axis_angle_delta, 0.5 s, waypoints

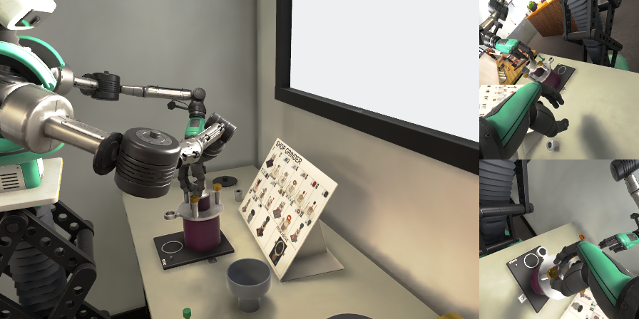R 395 -48 213, 0 0 -100, -42 91 0, 28, tips 15 25 124, 24 68 126, 6 69 125, -10 40 66, -21 39 59. L 482 290 194, 0 0 -100, 43 90 -1, 30, tips 15 -24 124, 23 -69 125, 6 -69 125, -10 -40 66, -21 -39 59. Base. Camera 172 -972 651, 34 87 -35, 93 -37 -2

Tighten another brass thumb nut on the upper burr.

right position: 0.1 0.0 -0.4; rotation: 0.00 0.00 1.00 49.6; gripper: 2.7; thumb: 0.0 0.1 0.0; index: 0.0 -0.1 0.0; middle: 0.0 -0.1 0.0; little: -0.1 0.0 0.0
left position: 0.0 0.0 0.0; gripper: 3.0; thumb: 0.0 0.0 0.0; index: 0.0 0.0 0.0; middle: 0.0 0.0 0.0; ring: 0.0 0.0 0.0; little: 0.0 0.0 0.0
base: 0.0 0.0 0.0
